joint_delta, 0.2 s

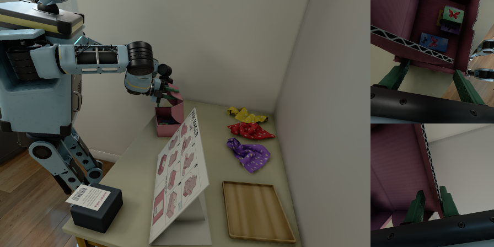R joints 105 3 -129 103 14 -92 41, 537 -16 215, 97 -5 -23, 23 -2 97, 29. L joints 64 31 -61 77 82 -75 -58, 516 134 83, -3 -47 -88, -100 4 1, 84. Torso joints 504. Base. Camera 305 -1015 652, 24 82 -51, 97 -25 7

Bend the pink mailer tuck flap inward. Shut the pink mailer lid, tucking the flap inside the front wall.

R520508541528560506469529 L499496494492494499501501 B500500500
